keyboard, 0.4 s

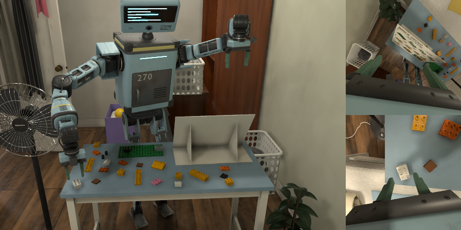R -454 767 1140, 0 100 0, 92 0 40, 52. L 328 315 1466, 0 100 0, -89 0 -46, 110. Base. Camera 828, 0 38 93, 100 0 0

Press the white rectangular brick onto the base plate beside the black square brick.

R> a3 f11 s2 e1
